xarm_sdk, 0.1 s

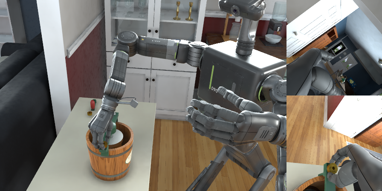R 529 -162 240, -1 0 -100, 89 45 -1, 22, tips 15 29 124, 24 65 125, 6 66 126, -10 41 57, -21 40 52. L 505 303 679, 25 -96 16, -96 -27 -11, 96, tips 15 12 123, 21 -106 124, 4 -106 125, -13 -107 122, -28 -104 102. Base. Camera 897 631 964, -49 -71 -50, -83 55 4
right.set_servo_cartesian([529.1, -161.5, 239.7, -179.6, -0.3, 116.9])
right.set_gripper_position(192)
right.move_thumb(14.9, 28.8, 123.9)
right.move_index(23.8, 64.7, 125.4)
right.move_middle(6.2, 66.3, 125.6)
right.move_ring(-10.0, 40.7, 57.1)
right.move_little(-21.4, 40.4, 51.9)
left.set_servo_cartesian([504.8, 303.3, 678.7, -33.6, -78.9, 138.7])
left.set_gripper_position(850)
left.move_thumb(15.0, 12.0, 123.1)
left.move_index(21.1, -105.6, 124.2)
left.move_middle(4.0, -106.2, 125.3)
left.move_ring(-12.6, -106.9, 121.5)
left.move_little(-28.1, -104.4, 102.2)
base.move(0.0, 0.0, 0.0)

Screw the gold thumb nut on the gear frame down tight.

right.set_servo_cartesian([528.8, -162.2, 239.8, -179.9, 0.2, 94.9])
right.set_gripper_position(61)
right.move_thumb(16.6, 37.5, 121.8)
right.move_index(22.4, 57.2, 123.4)
right.move_middle(6.2, 59.2, 123.3)
right.move_ring(-10.0, 42.1, 56.0)
right.move_little(-21.3, 41.1, 50.9)
left.set_servo_cartesian([504.3, 303.0, 678.9, -34.1, -78.9, 139.2])
base.move(-0.1, -0.1, 0.0)
